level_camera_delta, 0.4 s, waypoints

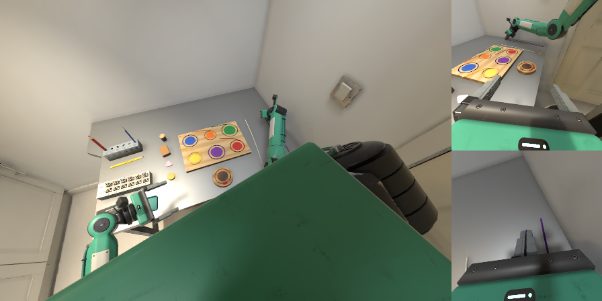R 266 728 779, -12 70 70, 98 0 17, 2. L -224 601 175, 78 32 53, 52 12 -84, 110. Base. Camera 1544, 0 84 55, 100 0 0

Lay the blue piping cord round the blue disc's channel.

R501466497500498499501 L501500501 B500500500
